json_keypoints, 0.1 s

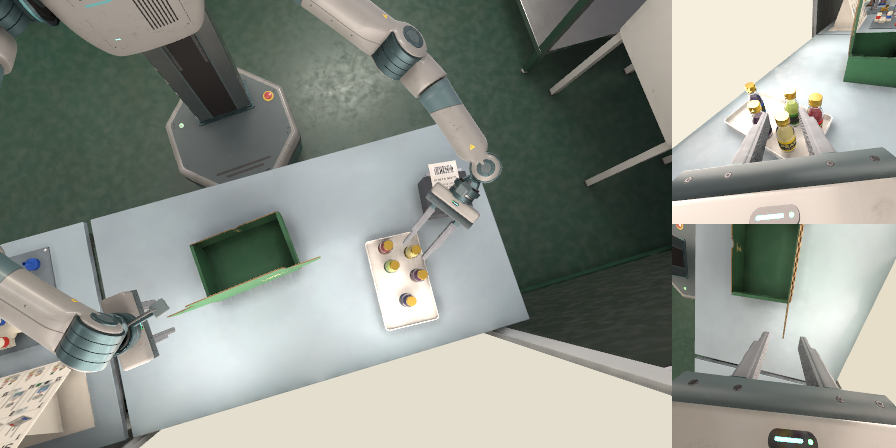R 739 -171 259, -5 0 -100, 100 3 -5, 50. L 782 429 101, 47 -78 -42, -86 -52 0, 49. Base. Camera 798 202 1132, -14 5 -99, 34 94 0
{"right": {"points": [745.3, -170.7, 378.5, 704.0, -172.0, 260.5, 774.1, -169.9, 256.8]}, "left": {"points": [725.3, 522.1, 152.3, 752.0, 411.2, 101.5, 811.2, 447.1, 101.3]}, "base": [0.0, 0.0, 0.000]}

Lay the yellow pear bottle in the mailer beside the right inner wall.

{"right": {"points": [745.5, -170.8, 378.4, 704.1, -172.1, 260.4, 774.2, -170.0, 256.7]}, "left": {"points": [725.6, 521.8, 152.7, 769.3, 421.2, 101.9, 794.3, 436.3, 101.8]}, "base": [0.1, 0.0, 0.000]}
